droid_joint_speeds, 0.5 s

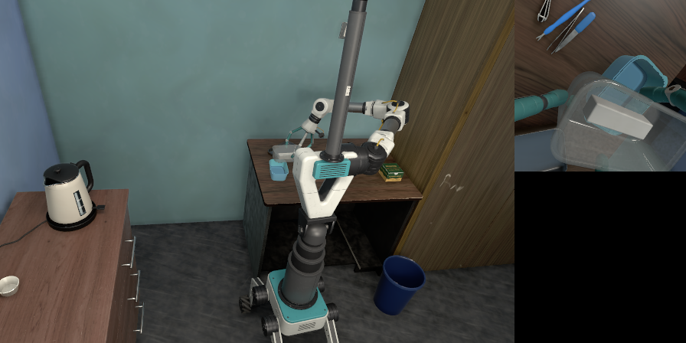R joints 111 51 -115 99 -66 60 127, 549 -104 131, 0 37 -93, -1 93 37, 87, tips 0 -45 200, 45 27 200, -44 28 200. Torso joints 247. Base. Camera -955 642 1213, 75 -28 -60, -27 -96 10

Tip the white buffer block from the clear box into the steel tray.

[0.00, -0.02, 0.00, 0.00, 0.00, 0.00, 0.02, 0.59, 0.000, 0.000, 0.000, 0.000, 0.000, 0.000, 0.000, 0.000, 0.000, 0.000, -0.001, -0.002, 0.000]
